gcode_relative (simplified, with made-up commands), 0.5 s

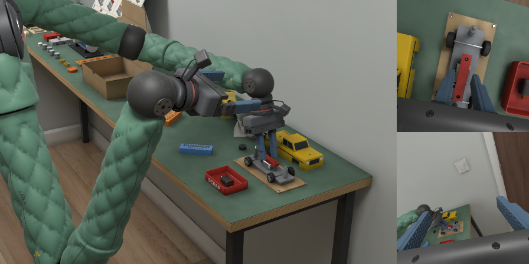R 537 -464 442, 92 33 -20, 29 -93 -21, 110. L 803 -71 58, 6 -29 -95, -98 -21 0, 28. Base. Camera 72 -1605 935, 29 85 -43, 95 -32 0

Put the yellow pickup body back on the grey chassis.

T1 G91 G1 X-0.2 Y-0.4 Z0.0
T2 G91 G1 X28.4 Y19.8 Z35.0 A-1.2 B-0.2 C0.0 S27.8
